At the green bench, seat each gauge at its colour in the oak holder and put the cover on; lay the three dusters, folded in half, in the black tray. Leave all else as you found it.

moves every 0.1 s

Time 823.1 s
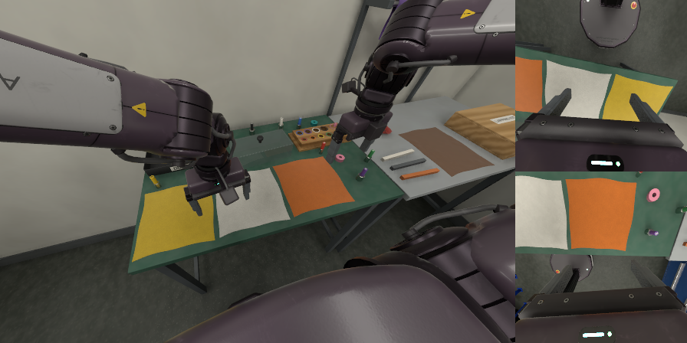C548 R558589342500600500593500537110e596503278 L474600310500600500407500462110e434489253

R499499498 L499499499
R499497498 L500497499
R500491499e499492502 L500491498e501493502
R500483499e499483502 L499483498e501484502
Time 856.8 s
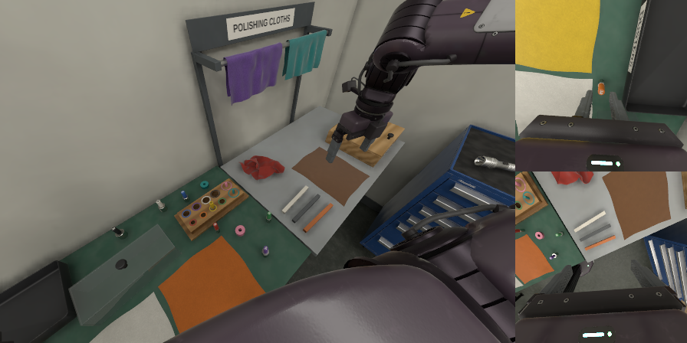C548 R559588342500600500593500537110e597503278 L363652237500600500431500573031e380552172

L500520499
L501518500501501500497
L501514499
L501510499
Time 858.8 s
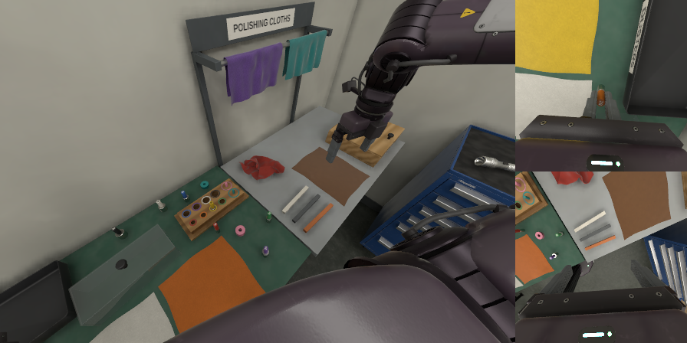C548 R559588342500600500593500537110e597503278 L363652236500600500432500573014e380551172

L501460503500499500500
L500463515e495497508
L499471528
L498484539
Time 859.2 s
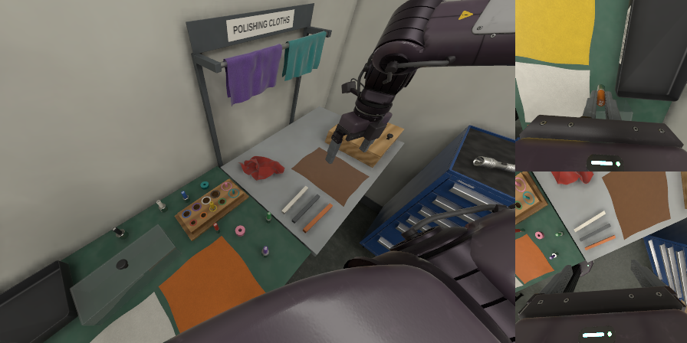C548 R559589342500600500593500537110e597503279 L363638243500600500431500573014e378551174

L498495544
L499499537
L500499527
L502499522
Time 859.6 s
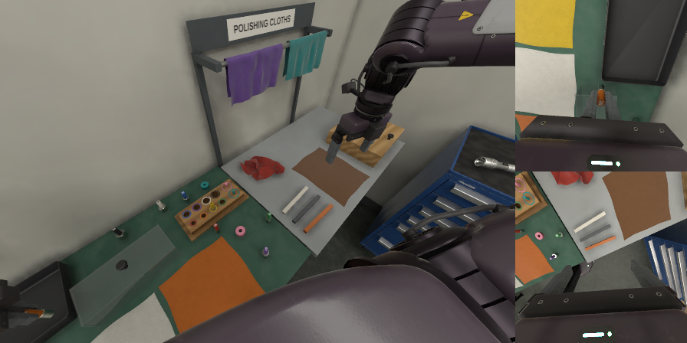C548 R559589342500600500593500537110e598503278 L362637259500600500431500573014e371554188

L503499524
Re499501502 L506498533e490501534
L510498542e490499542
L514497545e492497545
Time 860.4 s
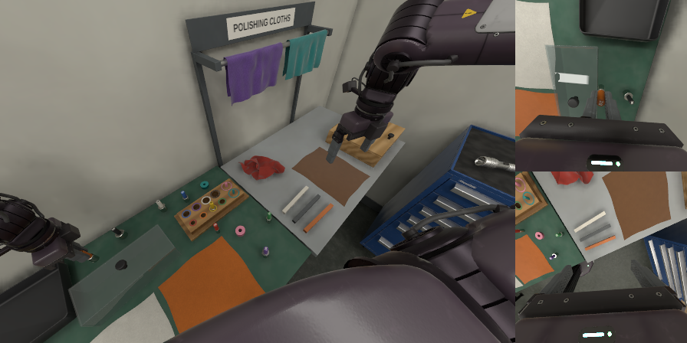C548 R559588342500600500593500537110e598503278 L375636292500600500431500573014e367549221

L530499534e509480544
L532500533e511489543
L534500532e512496540
L536501529e514498538
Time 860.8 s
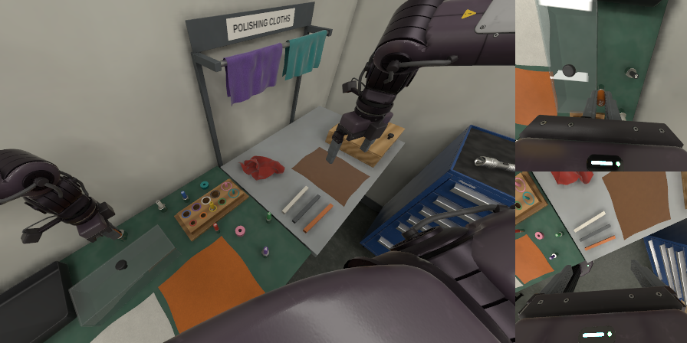C548 R559589342500600500593500537110e597504278 L388636307499600500431500572014e371543240

L537501527
L539501526e519496537
L540501524e521493535
L540501521e523497534
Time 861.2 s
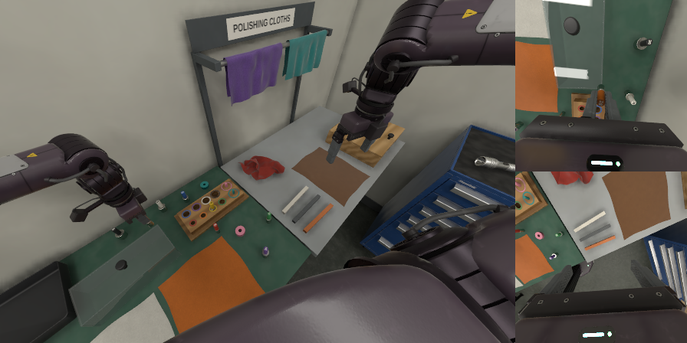C548 R559588342500600500593500537110e597504277 L405637319499600500431500572014e379541255

L541502519e523501531
L542502518
L542502517
L541503517
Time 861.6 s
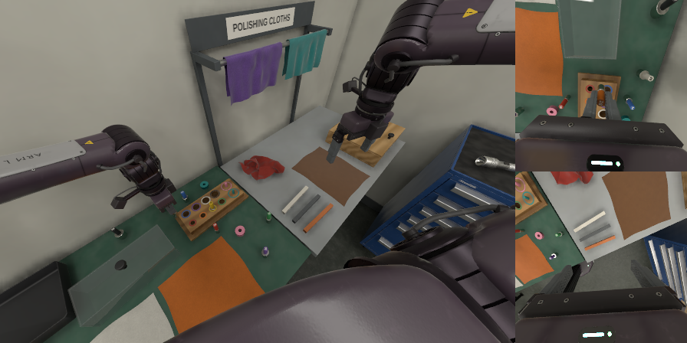C548 R559588341500600500593500537110e597503277 L424638328499600500431500573014e389542268

L539505516
L533510513
L525516509
L514519505
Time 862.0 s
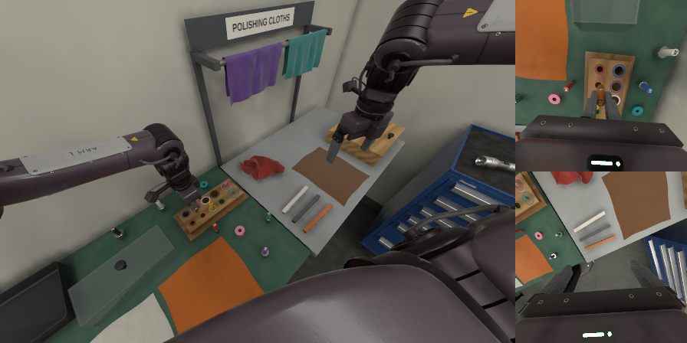C549 R559588341500600500593500537110e597503277 L438642333499600500431500573014e400547277

L506519501
L502516500
L501511499e507503504
L500505498e503501502
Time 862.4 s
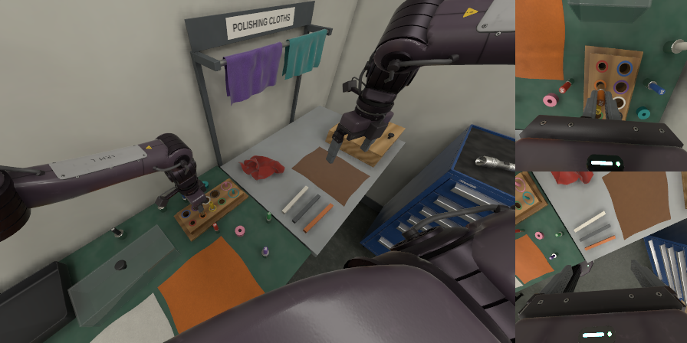C548 R559588341500600500593500537110e597503277 L441650335500600500431500573014e403550279

hold
hold
hold
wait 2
L498499498
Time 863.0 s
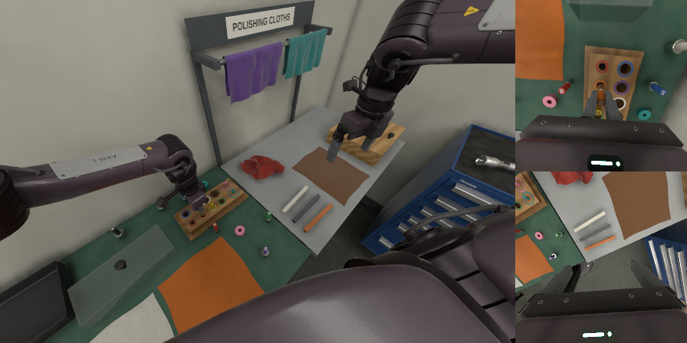C548 R559588341500600500593500537110e597503277 L441650335500600500431500573014e403550279

L497499498
hold
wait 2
L501500498
L502501498
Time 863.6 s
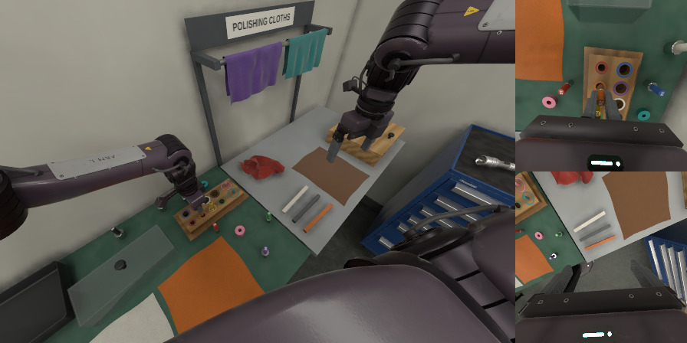C548 R559588341500600500593500537110e597503277 L441650334500600500431500573014e402550279

L502501498
L501501498
hold
hold
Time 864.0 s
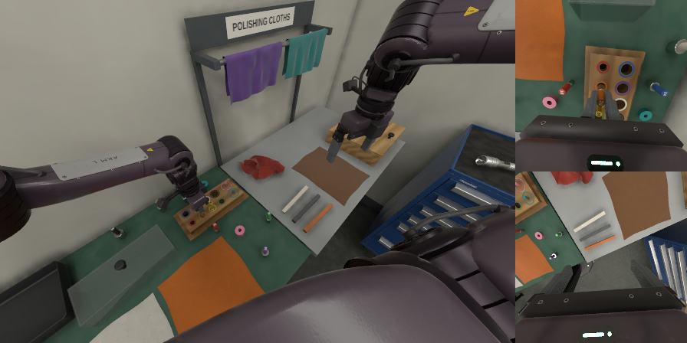C548 R559588341500600500593500537110e597503277 L441651334500600500431500573014e403551279

L499499498
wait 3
L499500498
L499502498
L499503498
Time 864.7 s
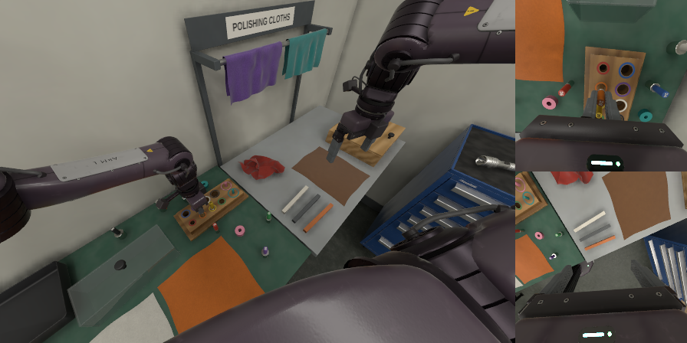C548 R559588341500600500593500537110e597503277 L441652334500600500431500573014e402551279

L500503499
L500503499
L499503499
L499503498
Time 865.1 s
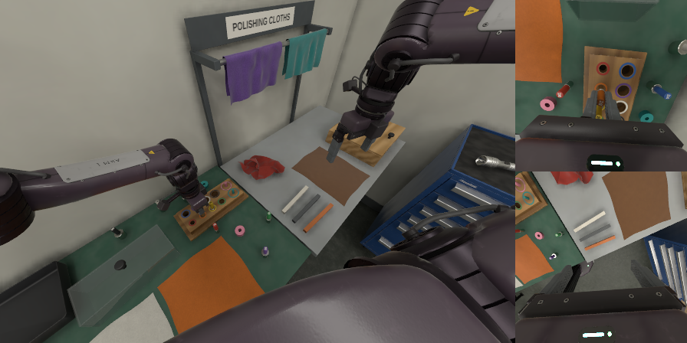C548 R559588341500600500593500537110e597503277 L441654334500600500431500573014e403552279

L500503498
L500503498
L500503499
L500503499
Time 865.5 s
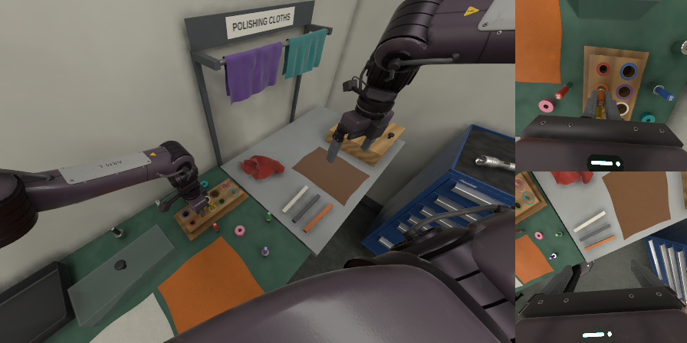C548 R559588341500600500593500537110e597503277 L441655334500600500431500573014e403553279

L499503498
L499503498
L499503499
L499503499
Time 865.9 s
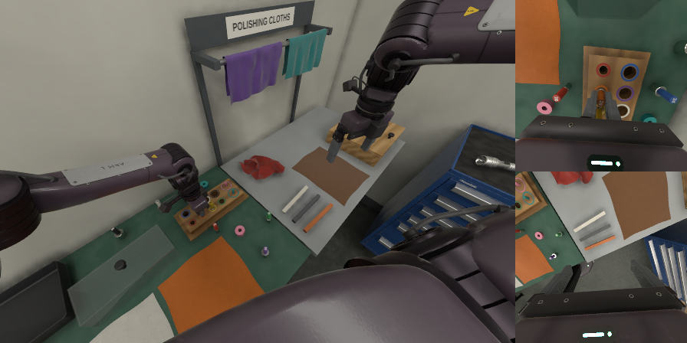C548 R559588341500600500593500537110e597503277 L441657334500600500431500573014e403554279

L500503499
L500503498
L500505498
L499499499
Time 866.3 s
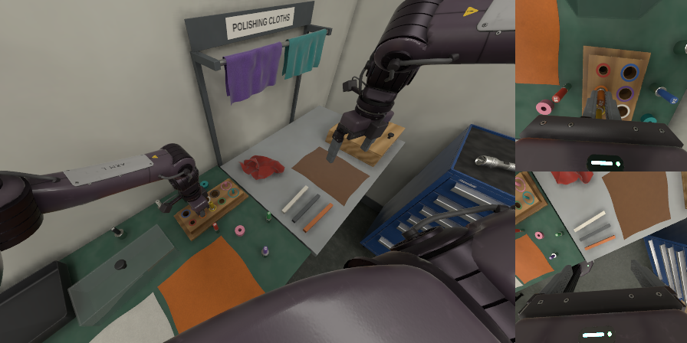C548 R559588342500600500593500537110e597503278 L441658335499600500431499573014e403555280

hold
L500500499
hold
hold
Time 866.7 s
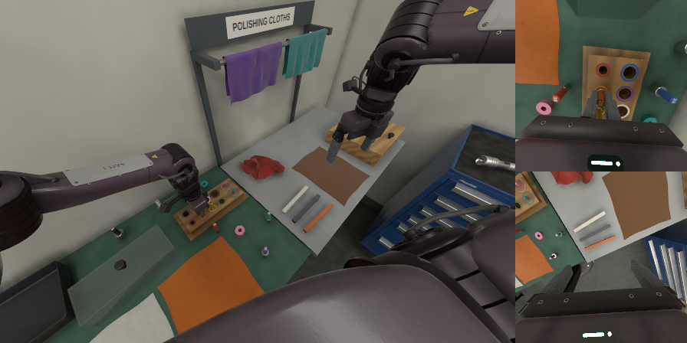C548 R559588341500600500593500537110e597503277 L441657334499600500431500573014e403555280

hold
L500500498500500500514
hold
hold
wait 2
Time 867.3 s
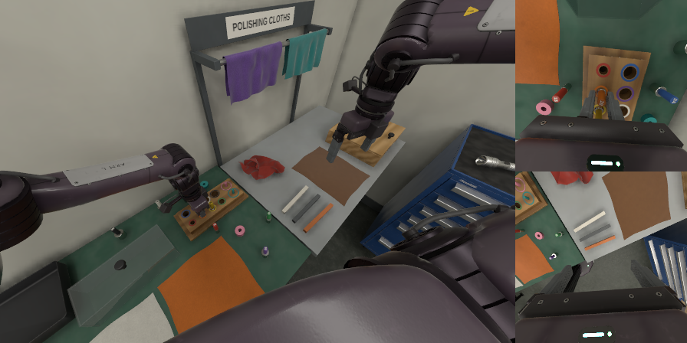C548 R559588341500600500593500537110e597503277 L441658334499600500431499573027e403555279

hold
L499498499
L499493499
L500487499
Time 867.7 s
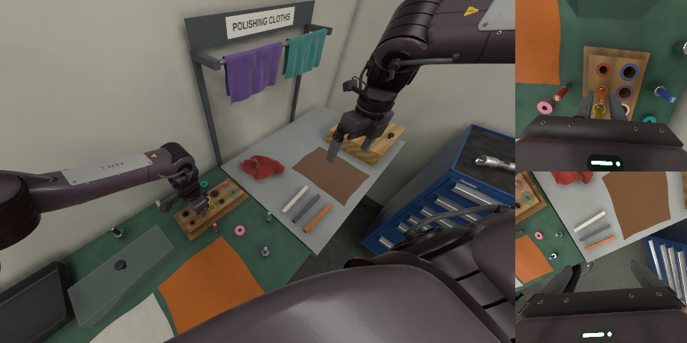C548 R559588341500600500593500537110e597503277 L441656334499600500431499573028e403554279

L500481499
L499475498
L498468497
L496464496e495479495
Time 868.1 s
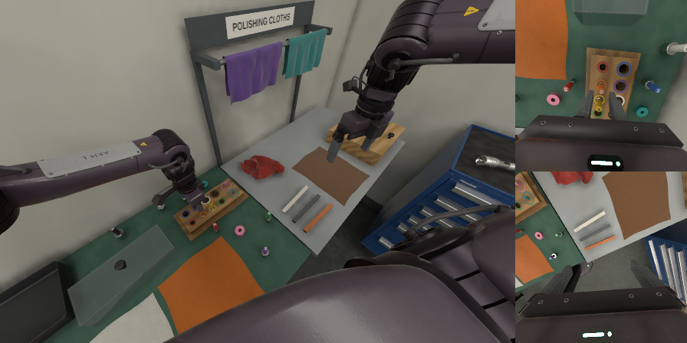C548 R559588341500600500593500537110e597503277 L441644334499600500431499573028e401548278

L487467489e490470489
L476474480500502500503e482474482
L469484474500504499500e474486476
L466493471499505499504e473493474
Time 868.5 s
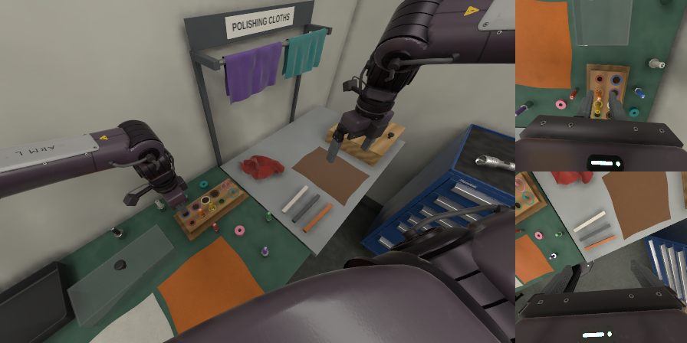C548 R558588341500600500593500537110e597503277 L430634325500600500434500575029e392538269

L465497471499507500500
L465498471500508500500
L465497472500508500500
L465497470500508500504
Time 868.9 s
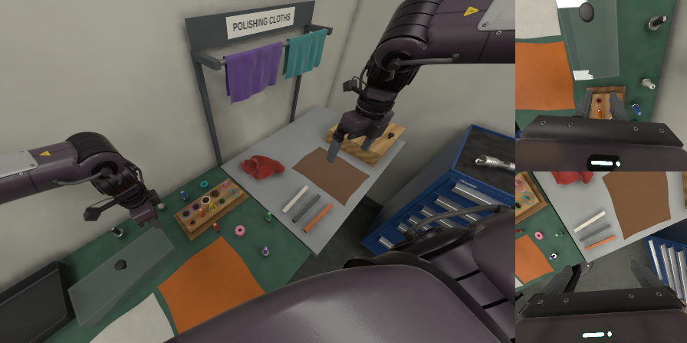C548 R559588342500600499593500537110e597503277 L414633313500600500444500583036e380536256

L465497471500509500500e482496467
L465498471499509500500
L466497472500508500500
L468498473500507500503
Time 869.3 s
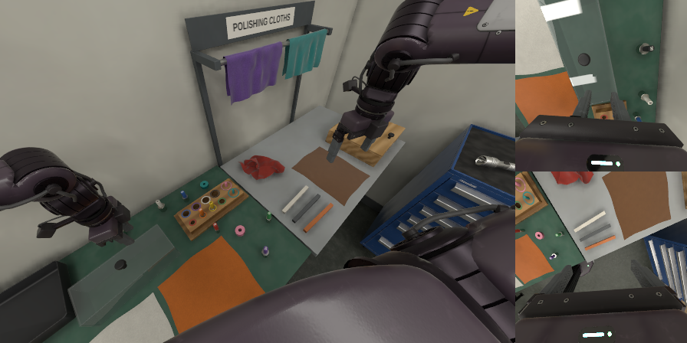C548 R559588342500600500593500537110e597503277 L401632302500600500454500589036e372536239

L471498475499505500500
L475498478499504500500
L480498483500504501500
L483498486500503501500e497500484
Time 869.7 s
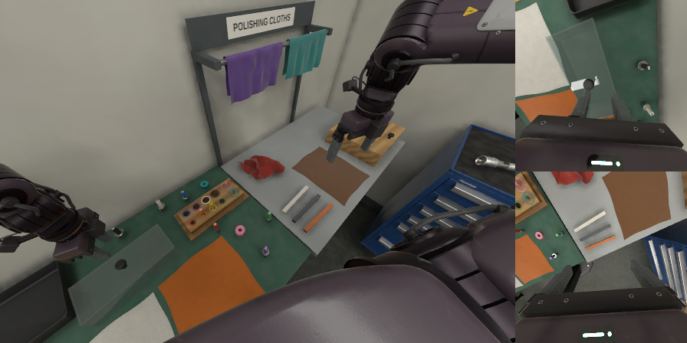C548 R559588342500600500593500537110e597503278 L389632293500600500461500592039e369538227

L487499488e498500488
L491499492e498501491
L496499495500500500500e500500498
L499499498
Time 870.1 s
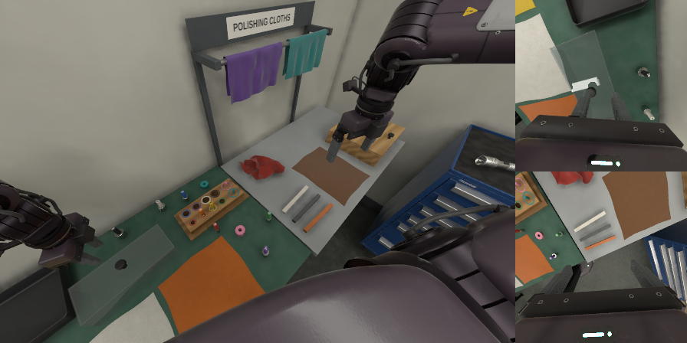C548 R559588342500600500593500537110e597503278 L385631290500600500462500592039e368538223

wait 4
L501499499
hold
hold
B499500501
B495502510
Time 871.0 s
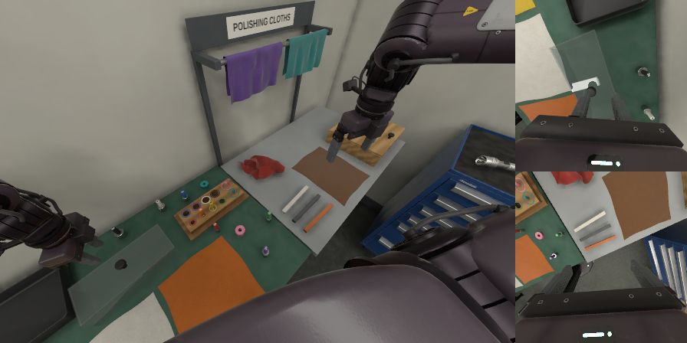C548 R559588342500600500593500537110e597503277 L386631290500600500462500592039e368538222

B486506527
B477510544
B470512556
B468513560
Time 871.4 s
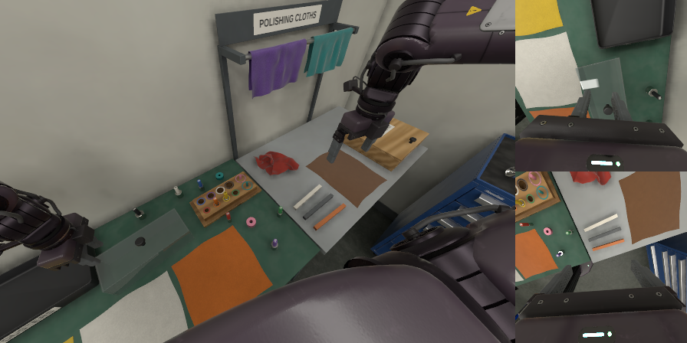C549 R559588341500600499593501537110e596503275 L385631289500600499462501592039e367538215

B470513556
L502500502 B476510545
B485506529
B494502512
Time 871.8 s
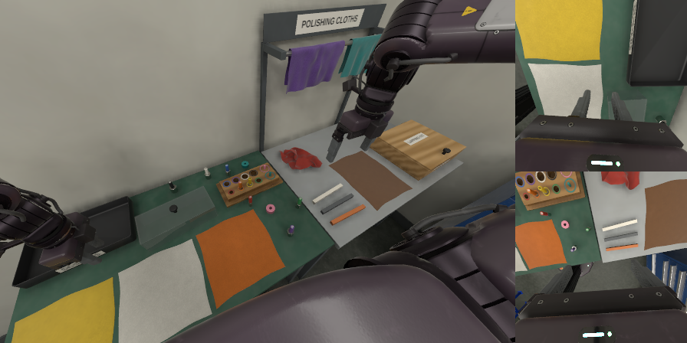C548 R559587343500600500593500538110e598503280 L386632291501600500462500592039e369538225

hold
hold
hold
hold
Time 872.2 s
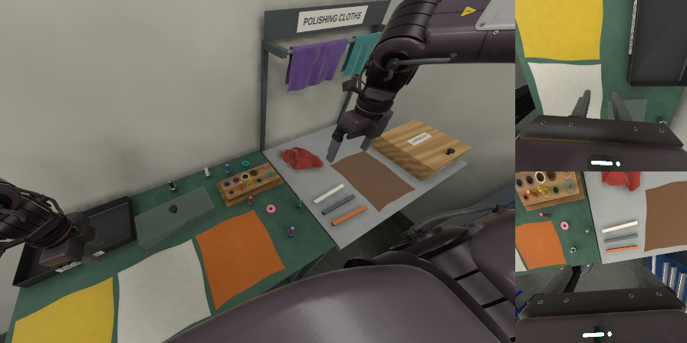C549 R559588342500600499593500537110e597503277 L385631290500600499462501592039e368538222

hold
hold
hold
hold
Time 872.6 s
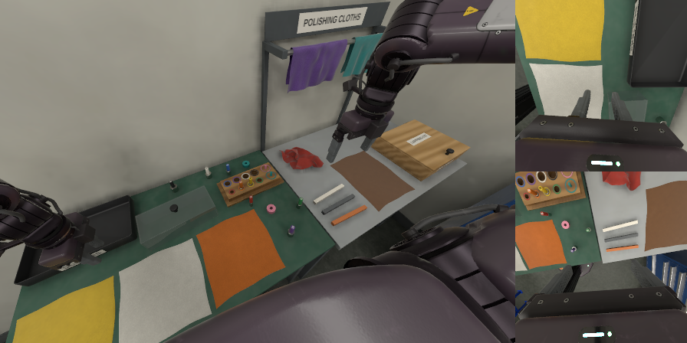C548 R559587342500600500593500537110e597503278 L386631290500600500462500592039e368538223

hold
hold
R501500497
R503501497500502501500
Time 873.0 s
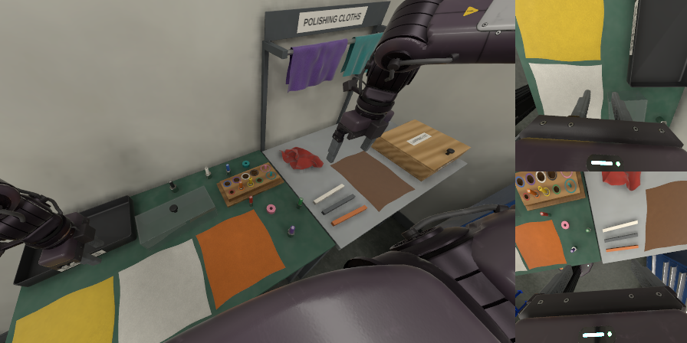C548 R559588342500600500593500537110e597503277 L386631290500600500462500592039e368538223

R507503498500503502500
R510506498501504502500
R511509497501506502500
R511511495500507503500
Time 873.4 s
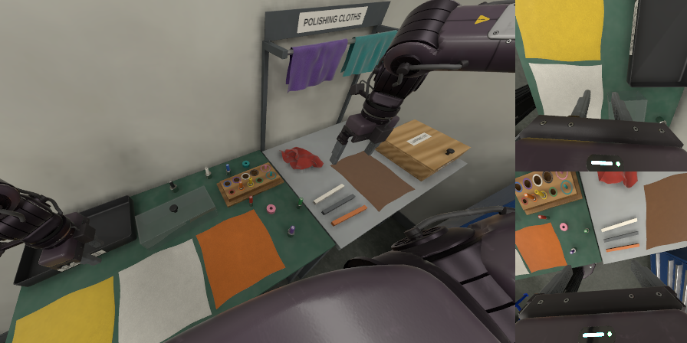C548 R562590341497600500595503531110e601507275 L386631290500600500462500592039e368538223

R511514494500507504500
R510518493500508505500
R508521492499508505500e517524496
R505525491498508506500e517528499
